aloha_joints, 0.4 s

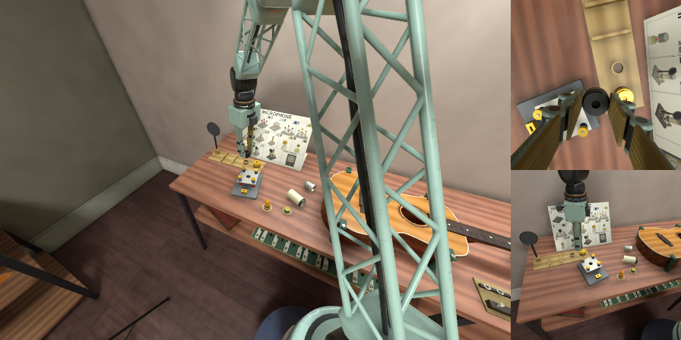R joints -15 33 100 0 46 -28, 777 193 143, 2 0 -100, 68 -73 1, 41. Torso joints 17. Base. Head -5 42. Camera 63 203 653, 74 -6 -67, -8 -100 0
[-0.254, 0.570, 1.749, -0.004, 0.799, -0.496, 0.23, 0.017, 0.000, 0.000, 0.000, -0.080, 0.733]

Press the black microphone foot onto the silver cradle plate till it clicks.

[-0.281, 0.507, 1.949, -0.006, 0.682, -0.940, 0.18, 0.017, 0.000, 0.000, 0.000, -0.080, 0.733]
